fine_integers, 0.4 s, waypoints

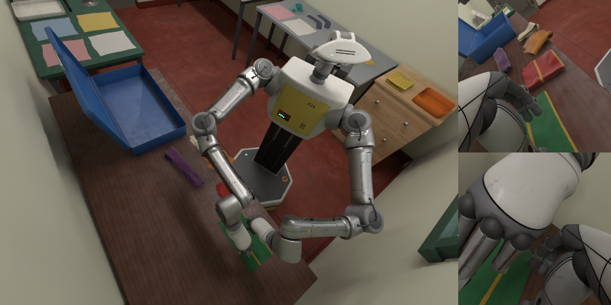R 702 101 862, 0 1 -100, 34 94 1, 47, tips 13 19 134, 26 83 136, 7 83 135, -11 43 72. L 620 132 861, 0 -1 -100, 34 94 -1, 46, tips 14 -20 134, 26 -81 135, 7 -82 135, -11 -44 71. Base. Camera 915 34 1776, -51 -20 -84, -55 82 14
70198,10072,86158,-5374,-30930,-169,4741,1340,1901,13400,2556,8270,13563,695,8254,13540,-1061,4330,7166,61958,13158,86097,5354,30940,-163,4550,1352,-1974,13398,2600,-8119,13511,692,-8171,13538,-1081,-4380,7120,0,0,0

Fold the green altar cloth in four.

69403,9490,79668,-5370,-30922,-170,4725,1311,1939,13398,2565,8241,13560,691,8255,13535,-1064,4362,7114,61380,12530,79671,5359,30951,-152,4538,1315,-1959,13395,2597,-8122,13509,689,-8209,13534,-1079,-4321,7085,-1,1,-1
